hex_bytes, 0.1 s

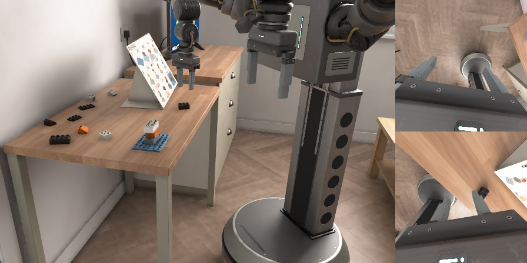R -39 383 1351, 0 100 0, -73 0 68, 50. L 156 207 746, 0 100 0, -41 0 91, 110. Base. Camera 516, 1 40 92, 100 -2 0

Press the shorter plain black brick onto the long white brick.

8087FD7FE8008008008A87FB7F77FD8008008000007E98007F5
